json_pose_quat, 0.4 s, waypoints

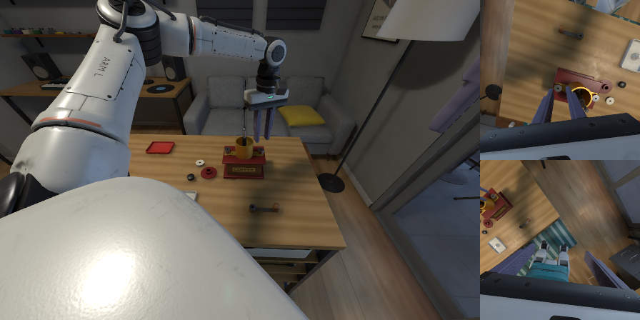R 370 -40 435, 0 0 -100, 0 -100 0, 128. L 518 364 180, -1 0 -100, -94 35 1, 31. Base. Head 47 42. Camera 128 61 507, 51 54 -67, 73 -68 0
{"right": {"position": [0.370, -0.040, 0.435], "rotation": [0.000, 1.000, 0.000, 0.000], "gripper": 0.128}, "left": {"position": [0.518, 0.364, 0.180], "rotation": [0.004, 0.572, -0.820, -0.001], "gripper": 0.031}, "base": [0.000, 0.000, 0.000], "head": [0.821, 0.732]}

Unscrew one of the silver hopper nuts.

{"left": {"position": [0.528, 0.369, 0.169], "rotation": [-0.001, 0.556, -0.831, 0.001]}}
